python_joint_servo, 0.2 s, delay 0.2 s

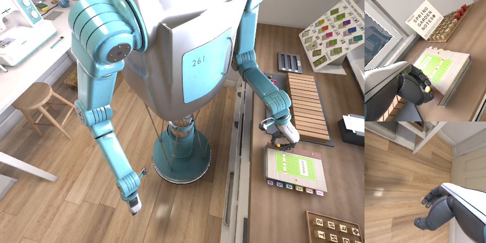R joints -22 18 7 79 2 -48 7, 145 -444 619, -51 -20 -84, 86 -24 -46, 40, tips 15 19 125, 21 74 125, 4 75 126. L joints 8 12 -29 103 -14 -75 48, 438 161 812, -1 -1 -100, -96 -27 1, 17, tips 15 -31 124, 24 -62 125, 6 -63 126. Torso joints 381. Base. Camera 396 -347 1464, -41 37 -84, 67 74 0
right.servo_j([-0.393, 0.317, 0.121, 1.386, 0.029, -0.832, 0.118])
right.gripper.move(0.040)
right.move_thumb(0.015, 0.019, 0.125)
right.move_index(0.021, 0.074, 0.125)
right.move_middle(0.004, 0.075, 0.126)
left.servo_j([0.143, 0.204, -0.501, 1.794, -0.241, -1.304, 0.834])
left.gripper.move(0.017)
left.move_thumb(0.015, -0.031, 0.124)
left.move_index(0.024, -0.062, 0.125)
left.move_middle(0.006, -0.063, 0.126)
torso.move(0.381)
base.move(0.000, 0.000, 0.000)

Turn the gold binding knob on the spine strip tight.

right.servo_j([-0.392, 0.316, 0.121, 1.385, 0.026, -0.832, 0.119])
right.gripper.move(0.041)
right.move_index(0.021, 0.074, 0.126)
left.servo_j([0.158, 0.246, -0.544, 1.793, -0.221, -1.287, 0.849])
left.gripper.move(0.000)
left.move_thumb(0.016, -0.037, 0.124)
left.move_index(0.023, -0.058, 0.125)
left.move_middle(0.006, -0.059, 0.125)
